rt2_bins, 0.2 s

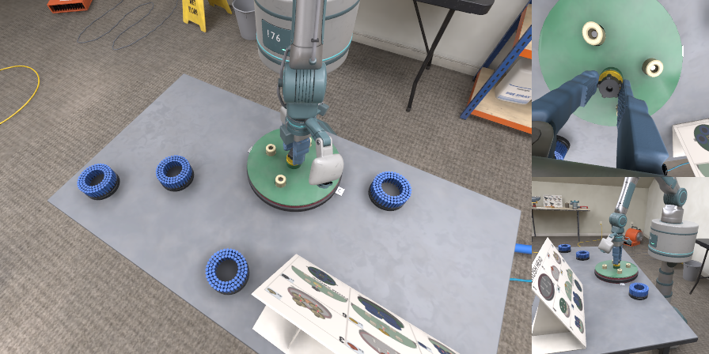R 490 255 83, 0 0 -100, 53 85 0, 35. Base. Camera 871 438 694, -41 -31 -86, -55 84 -5

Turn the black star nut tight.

0 132 124 128 129 129 42 255 128 128 128
